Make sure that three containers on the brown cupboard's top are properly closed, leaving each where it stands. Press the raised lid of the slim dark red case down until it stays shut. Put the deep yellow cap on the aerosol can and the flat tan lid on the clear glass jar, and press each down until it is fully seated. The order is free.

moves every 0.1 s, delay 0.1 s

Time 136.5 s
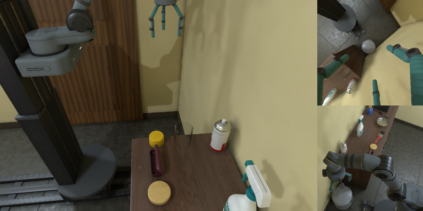C539 R509579487501600500490500600128e453494473

hold
B501500497
B503500490
B506500479
B509500468
B513500459
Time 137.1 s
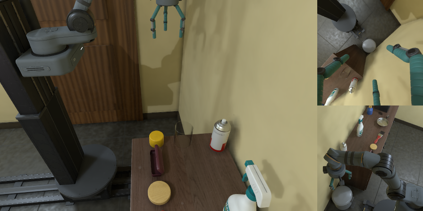C539 R512578481501600500495500600128e454494470

B516501450
B518502442
B520502434
B522503429
B524506424
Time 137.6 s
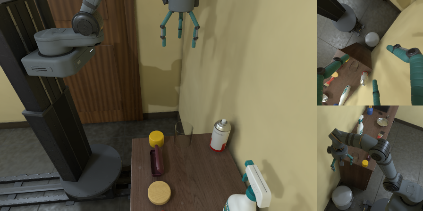C539 R524578451501600500516500599128e465494454

B524507421
B524508420
B524510420
B523511420
B522512422
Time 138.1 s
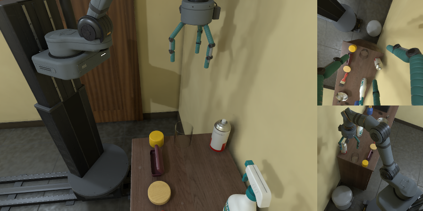C539 R532578409501600500544500590128e475494429

B519513427
B517513432
B515512439
B512511447
B510509455
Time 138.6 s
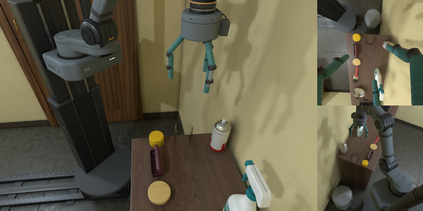C539 R527579375501600500565500576128e478494408

B507507464
B505506474
B502503485
hold
hold
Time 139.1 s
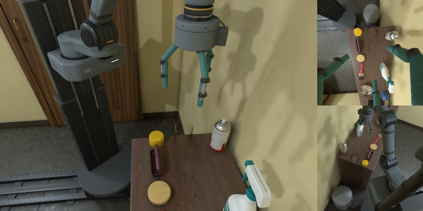C539 R523579363501600500573500569128e477494399

hold
hold
R499508500500498500460
R496517500500496500460
R493527500500495500460
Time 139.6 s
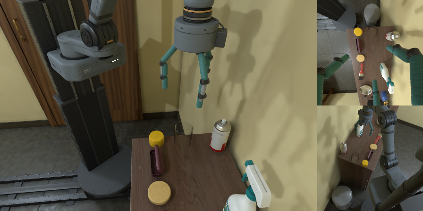C539 R522581363500600500571500570127e477494399

R491534500500495500460
R491540501500495500460
R490543501500494500460
R490544501500493500460
R489544500500494500460
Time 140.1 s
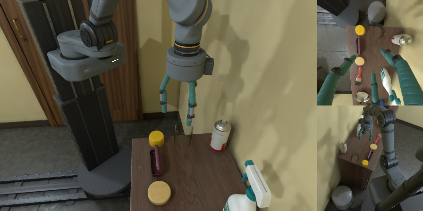C539 R518601364500600500563500577086e479496396

R489543500500494500460
R490543500500494499460
R490544501500493499460
R490543501500494500460
R491540500500494500462
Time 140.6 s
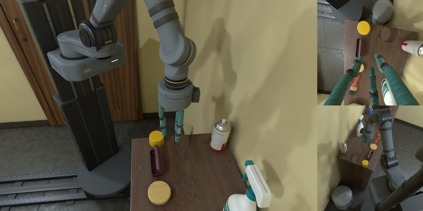C539 R512625364500600500554500584041e485504388

R492535500500494500500
R493529501500495500500
R495522500499496499500
R497515500499497499500
R498509500500498500500
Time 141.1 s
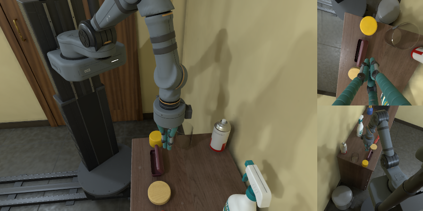C539 R509642364500600500546500589004e490514381

hold
hold
hold
R500506500
R499514499
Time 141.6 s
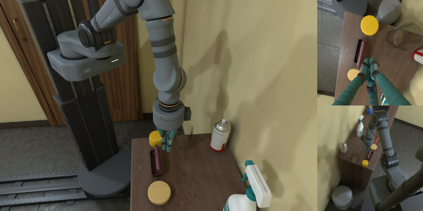C539 R508643364500600500545500590004e491516380

R497518498
R494518497
R488514498
R483509498
R481507498
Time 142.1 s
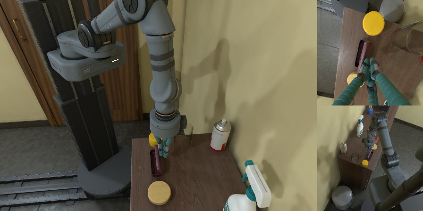C539 R505652363500600500545500590004e493522376

R482509498
R486510499
R491510499
R495508500
R497506500
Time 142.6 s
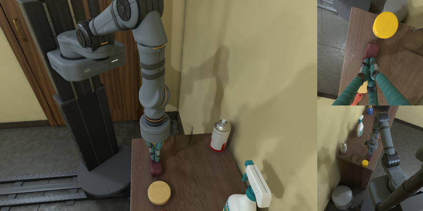C539 R497657362500600500545500590004e490525371

R499505500
R499506500
R500506500
R500505500
R500499500
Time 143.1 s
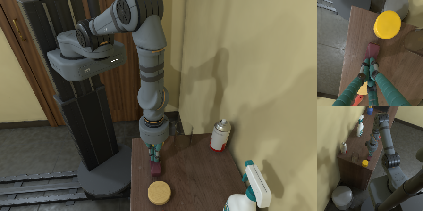C539 R497658362500600500545500590003e490527370

R500492500
R500485500
R500482501
R499489501
R500497500
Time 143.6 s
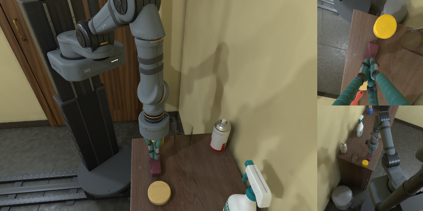C539 R497652362500600500545500590004e488522371

hold
hold
R501499493500500500540
R502498484500499500540
R503498474500498500540
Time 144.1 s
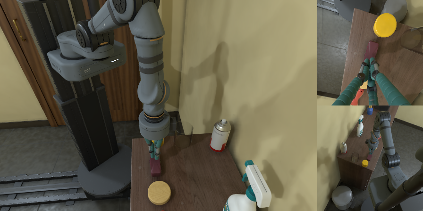C539 R497652360500600500544500590006e488521371

R504499467500497500540
R505499462500497500540
R506499460500498500540
R506501462500498499540
R505503466499498499540
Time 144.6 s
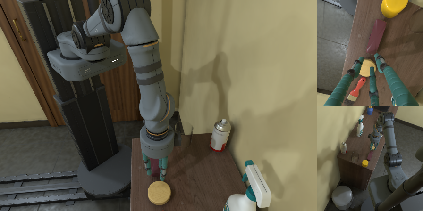C539 R499651341500600501540500591047e483525364

R504505473499498500540
R503507480499498500540
R502507488499498500535
R500506494
hold
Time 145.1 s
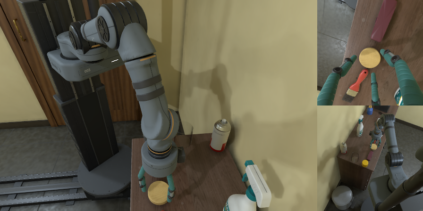C539 R501654330499600500537500593091e481532358

R500501500500500499500
hold
hold
R500509501
R500517502
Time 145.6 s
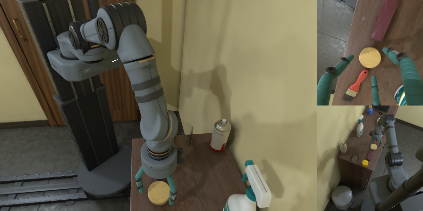C539 R501655330500600500537500593104e481533358

R500516501
R501510500
R500505500
hold
hold
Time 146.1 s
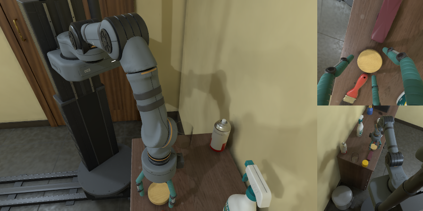C539 R501661330500600500537500593104e482538357

R500499500500500500461
hold
R500500500
hold
hold
hold
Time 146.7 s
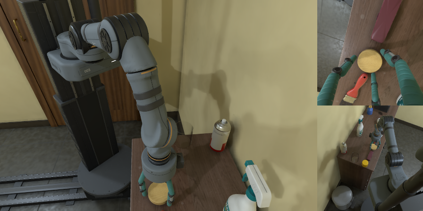C539 R501661330500600500537500593083e482538357

hold
hold
R500499500
R500493500
R500485501
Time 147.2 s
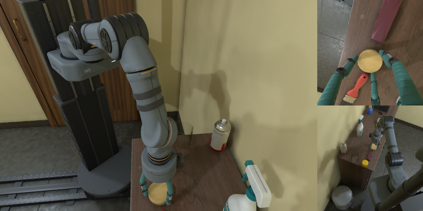C539 R501661330500600500537500593077e482538357

R501476504
R504471509500501500500
R510471522
R515474535500501501500
R518478542500502501500
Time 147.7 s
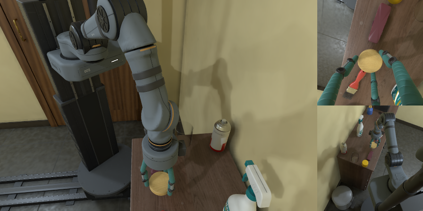C539 R502648335501600500538500593077e482526362

R518480544501502501500
R519482544501502501500
R519484544
R519485545501501500500
R519486546500502500500
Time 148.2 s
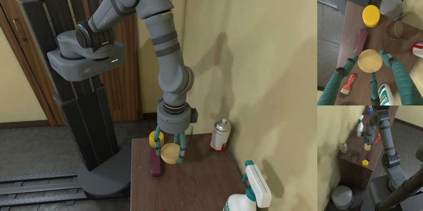C539 R513638358500600499541501591077e490514380

R519488545
R518491544501501500500
R517495539501501500500
R515498534501502500500
R511503526
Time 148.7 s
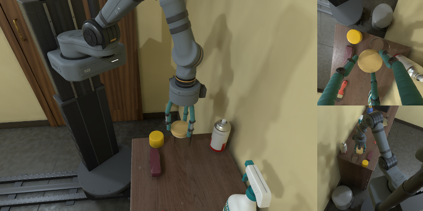C539 R523632382500600500543500590077e496508397

R507507519500501500500
R504508510
R502507504
R501504501
hold
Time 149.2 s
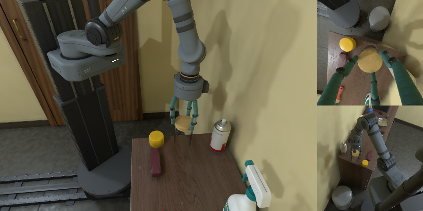C539 R527635391500600500545500589077e501510403

hold
hold
R500502500
R500503500
R500504501
R500505501
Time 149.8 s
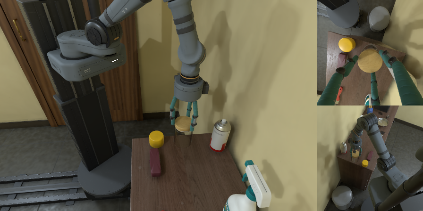C539 R527636391500600500545500590077e502511403

R500506500
R500505500
R500503500
hold
R500500500
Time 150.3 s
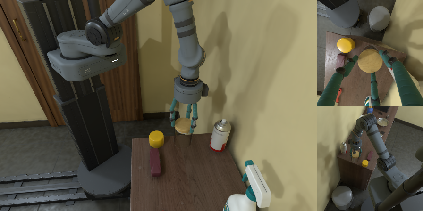C539 R527639391500600500545500590077e503512402

hold
R500501500
R500504500
R500507500
R500508500
R500508500
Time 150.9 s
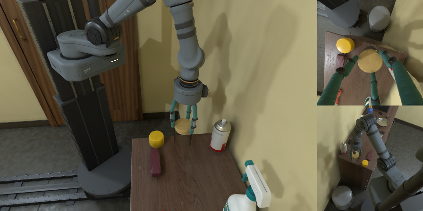C539 R527640391500600500545500590077e504513402

R500508500
hold
R500506500
R500504500
R500503500
hold
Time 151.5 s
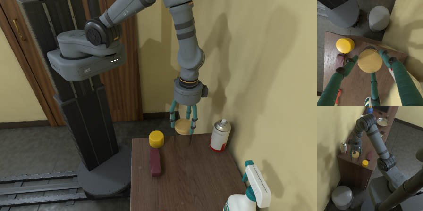C539 R527640391500600500545500589077e504513402

R500502500
hold
hold
R500500500500500500500
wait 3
R501500500500500500515
hold
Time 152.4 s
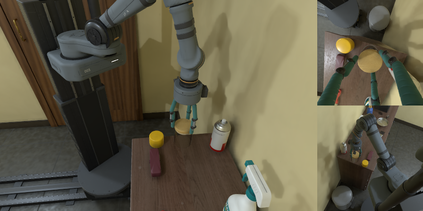C539 R527640391500600500545500589077e503513402

hold
hold
hold
hold
R499498500
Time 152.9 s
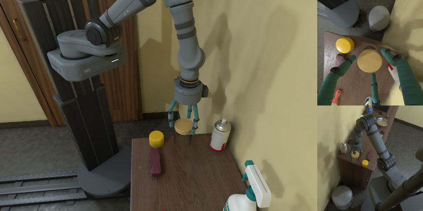C539 R527640391500600500545500589092e504513402

R499491500
R494486500499501501500
R481487501498502502500
R470495502497502502500
R467504501496502502500
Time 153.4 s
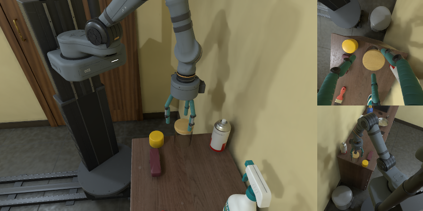C539 R522635391499600498546502589092e500509403

R467511501496503502500
R472513502497502502500
R478512503498502502500
R481511503498502502500
R482511503498502502500
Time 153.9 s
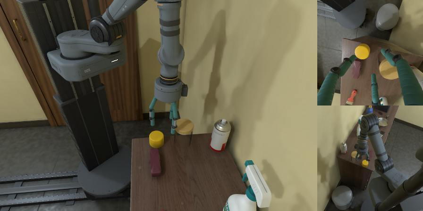C539 R507641392496600493549508587092e500509404

R482513502497502502500
R484515500497502502500
R488513499
R493509498498501501500
R497504498
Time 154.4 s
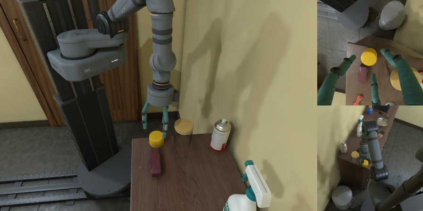C539 R499647392493599490552512585092e496516408

hold
hold
hold
R500508498
R500515497
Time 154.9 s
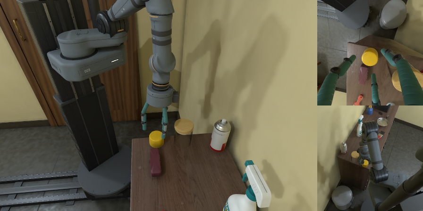C539 R499648392493599488552514584092e496517409

R499518496
R499518496
R499514498
R500508499
R500503499
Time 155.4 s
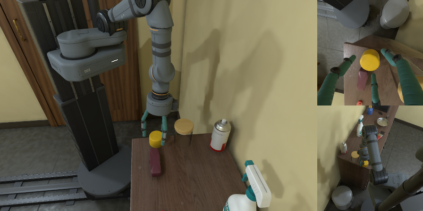C539 R498657390493599489552514584092e496526407

hold
hold
R500500500500500500465
hold
hold
hold
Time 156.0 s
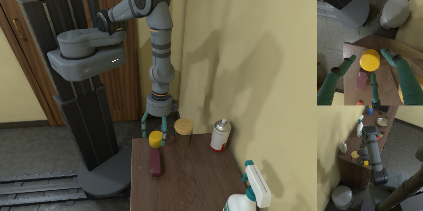C539 R498657390493599488552514584089e496527407

hold
hold
hold
hold
hold
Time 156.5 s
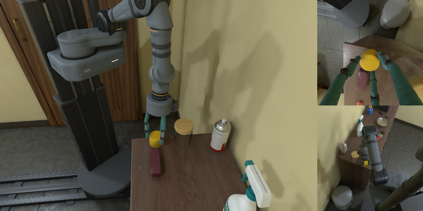C539 R498657390493599488552514584064e496527407

R500500500500500500492
hold
R500496500500500500504
R500492500
R500488500
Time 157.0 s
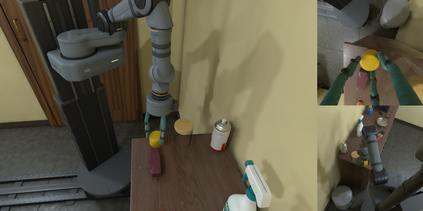C539 R498657390493599488552514584062e496526407

R500484500
R500480500500499500500
R500477500500497500500
R499476500500492500500
R500476500500486500500
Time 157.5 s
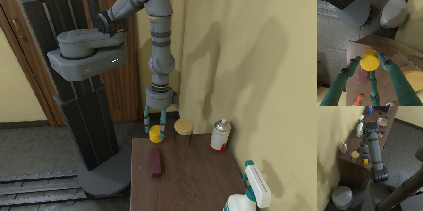C539 R498647390493599488550514585062e495517408

R501475500500483500500
R503475499501482501500
R506477498501482501500
R508479497500482500500
R511480497500483499500
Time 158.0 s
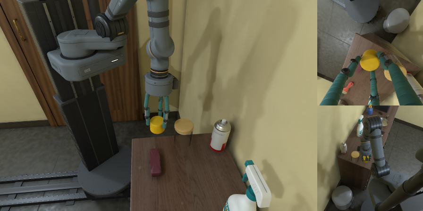C539 R500634390496599486522514596062e492503409

R513481498500484500500
R515484497501484500500
R518485497501483500500
R520485498500482500500
R521485499500481499500
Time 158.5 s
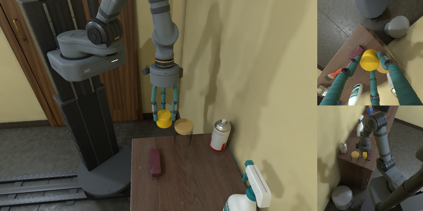C539 R507624389501599486492514599062e487496409

R522487498500482499500
R523488497500482500500
R523490497500482500500
R524490498500482500500
R523491498500482500500
